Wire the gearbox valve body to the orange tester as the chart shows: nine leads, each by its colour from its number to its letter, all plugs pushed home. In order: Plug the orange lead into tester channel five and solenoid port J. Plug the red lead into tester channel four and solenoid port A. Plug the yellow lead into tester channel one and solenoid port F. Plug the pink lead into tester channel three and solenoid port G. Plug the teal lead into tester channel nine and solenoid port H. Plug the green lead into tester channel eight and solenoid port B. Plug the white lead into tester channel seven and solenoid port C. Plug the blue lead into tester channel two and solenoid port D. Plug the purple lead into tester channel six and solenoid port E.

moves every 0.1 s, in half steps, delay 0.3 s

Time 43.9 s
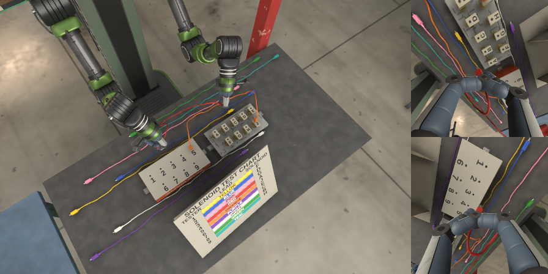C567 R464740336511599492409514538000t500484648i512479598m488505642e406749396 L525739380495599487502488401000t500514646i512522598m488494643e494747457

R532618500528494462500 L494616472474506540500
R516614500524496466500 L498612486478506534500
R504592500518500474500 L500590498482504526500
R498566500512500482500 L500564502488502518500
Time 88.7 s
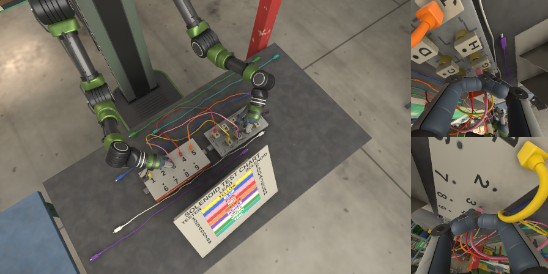C567 R468772329542587524414531540000t500486646i512479598m488507642e394755397 L546770366462588471513474404000t500514646i512522598m488494642e507743461

hold
hold
hold
R500510502 L496510500504502496500
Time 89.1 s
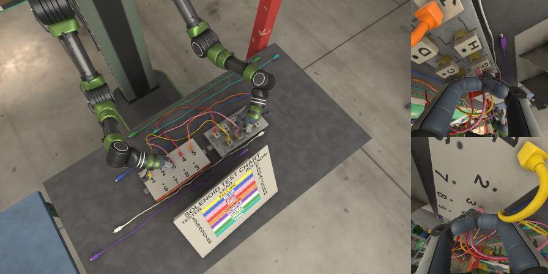C567 R468772329542587524414531540000t500486646i512479598m488507642e394755397 L546770366463588471513474404000t500512646i512522598m488492642e507743461

R498514504498500500500 L494514498506502494500
R498520504 L494520498
R498522504 L496524498504500496500
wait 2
R500510504 L496512502
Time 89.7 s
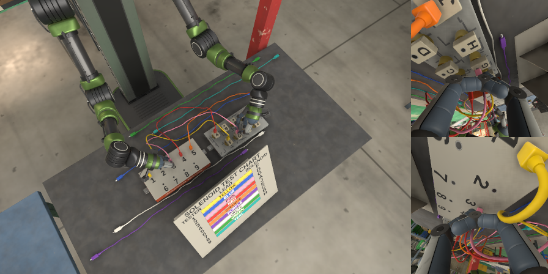C567 R468773329543587523414532540000t500486646i512479598m488506642e393755398 L545770365465590473511476404000t500512646i512522598m488492642e506742460

R500506504 L496508502
R500504504
hold
hold
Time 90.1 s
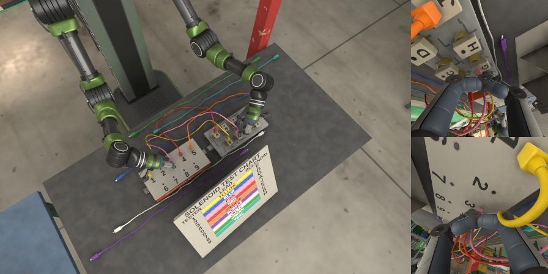C567 R468774329543587523414532540000t500486646i512479598m488506642e393755398 L545771365465590473511476404000t500512646i512522598m488492642e506742460

Lt500488496m500515493
Lt500511499m500492500
Lt500509498m500493499
Lt500508497m500493499
Lt500506499m500489502
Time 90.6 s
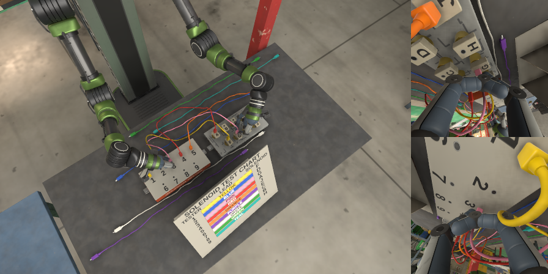C567 R468774329543588523414532540000t500486646i512479598m488506642e393755398 L545771365465590473511476404000t500512646i512522598m488491642e506743460

Lt500501501m500495504
Lt500499502m500500503
Lt500497502m500502503
Lt500498501
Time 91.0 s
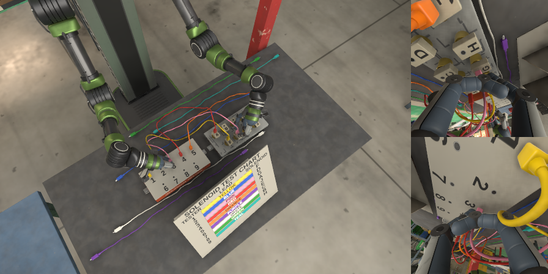C567 R468774329543588523414531540000t500486646i512479598m488506642e393755398 L545772365465590474511476403003t500522644i512522598m488482642e506743460

Lm500500502
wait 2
Rt500495500m500505501
Rt500489500m500508500
Rt500488499m500507498
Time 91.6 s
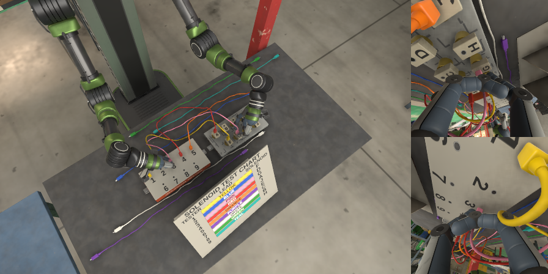C567 R468774329543588523414532540000t500486646i512479598m488506642e393755398 L545772365465590474511476403001t500519646i512522598m488482647e506743460

Rt500490499m500509499
Rt500501500m500507503
Rt500505500m500502503
Rt500507501m500499503
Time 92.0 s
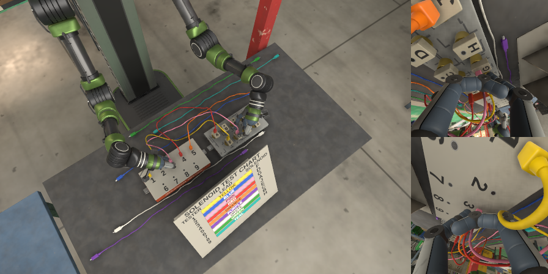C567 R468774329542588523414531540003t500476645i512479598m488513641e393755399 L545772365465590474511476403001t500519646i512522598m488482647e506743460

Rm500499503
Rt500502500m500501503
hold
hold
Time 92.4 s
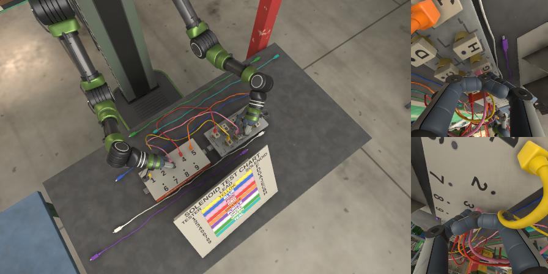C567 R468774329542588523414531540001t500479646i512479598m488516644e393755399 L545772365465590474511476403001t500519646i512522598m488482647e506743460

R498490496 L504494500
R498480490 L510484502
R494456484 L516462504
R490432484 L518438506
R486404490 L514406508
R486388498 L506386510
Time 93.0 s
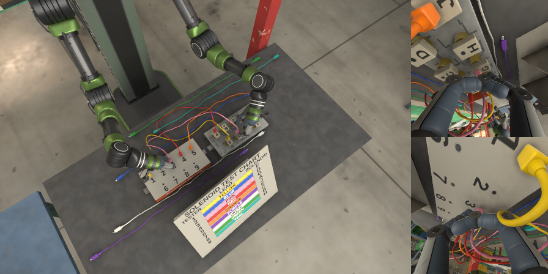C567 R468773328542588523414531540000t500481645i512479598m488518647e393755398 L546771365465590474511477403001t500519646i512522598m488482647e506742460

R488388506 L500380510
R490398508 L496390510
R492422508 L496416508
R494444506 L496440506
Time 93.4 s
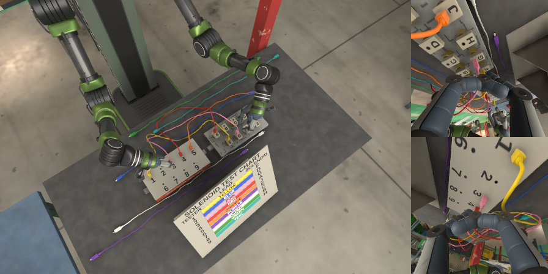C567 R466759326542588523414531540000t500481645i512479598m488518647e394752393 L548757366465590474512476404001t500519646i512522598m488482647e509739458

R496468504 L496466504
hold
L498494502
hold
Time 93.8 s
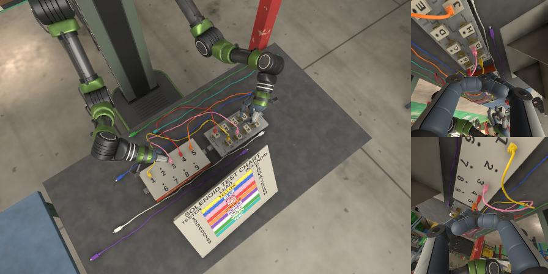C567 R465747327542588523414531540000t500481645i512479598m488518647e396748390 L548744367465590474512476404001t500519646i512522598m488482647e511735456

hold
R498498508498500502500 L502496510502500498500
R500496516496500506500 L508494522504500494500
R502492530492502514500 L516492546510498486500
R504492546486504522500 L526492568514498478500
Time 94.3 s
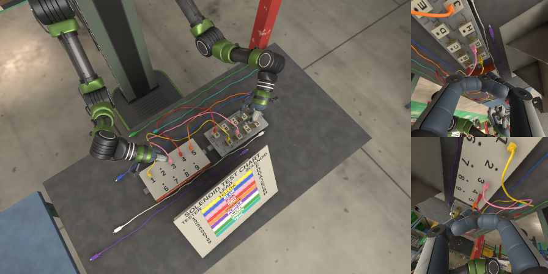C567 R465745327542588523414531540000t500481645i512479598m488518647e396748389 L548743367465590474511476403001t500519646i512522598m488482647e512734456

R504494562482504530500 L536494594518498470500
R506498574478504536500 L546496610522498464500
R506504580476504538500 L550500622524496462500
R506510584474504540500 L550506624526496460500
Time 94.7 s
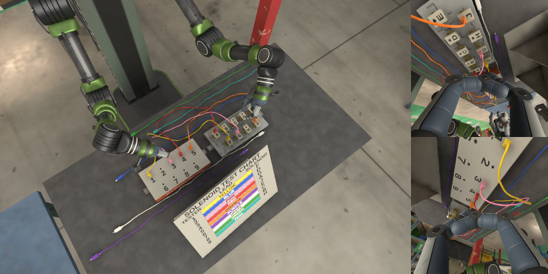C567 R465745332536592518412526540000t500481645i512479598m488518647e398749391 L551742374472594479510481402001t500519646i512522598m488482647e512736457

R506516584474504540500 L550510626528496460500
R506520584474502540500 L550514626528496460500
R506524580472502540500 L550518626528494462500
R504528580472502540500 L550520626528494460500
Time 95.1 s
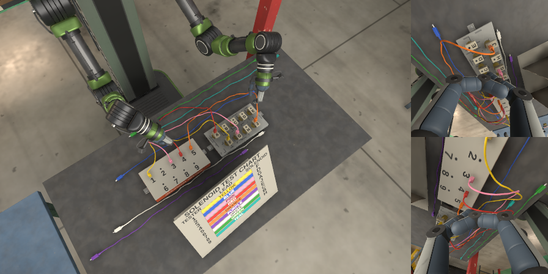C567 R466746344516599505409513539000t500481645i512479598m488518647e403752398 L559743393493599490510491401001t500519646i512522598m488482647e511740462

R504532578472502540500 L548524626528494460500
R504536578474502540500 L548526626528496460500
R506540574474502540500 L548530624528496462500
R504544572472502540500 L548534622528496462500
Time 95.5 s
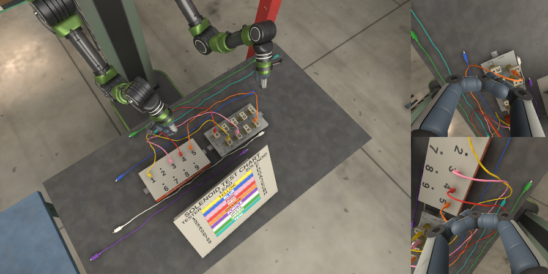C567 R466750356495599490408499540000t500481645i512479598m488518647e408755409 L568746413514599504512503401001t500519646i512522598m488482647e509746469

R504546570472502540500 L548538622528494462500
R504550568472502540500 L548542620530494460500
R502554564472502540500 L546544620530496460500
R502558560472502540500 L546550616530496460500
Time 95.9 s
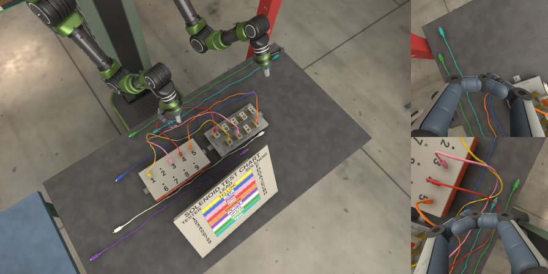C567 R467757367473593475410485542000t500481645i512479598m488518647e411759421 L576750433534592519516514402001t500519646i512522598m488482647e504754477

R502562554470502540500 L544556614528496462500
R502566550470502540500 L542564608528496462500
R502570544470502538500 L538574600528496462500
R500572536470502536500 L532584588528498462500
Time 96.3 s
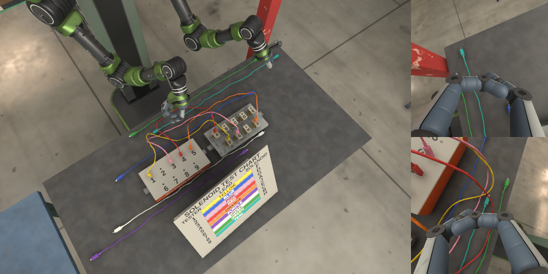C567 R467765377454580463416473546000t500481645i512479598m488518647e410761431 L585758452551579534523525406001t500519646i512522598m488482647e496761486

R500570528472504532500 L526588572526498466500
R500564520474504528500 L518584556524500470500
R500550514480504520500 L512568538518500476500
R500536508486502514500 L506550524512502484500
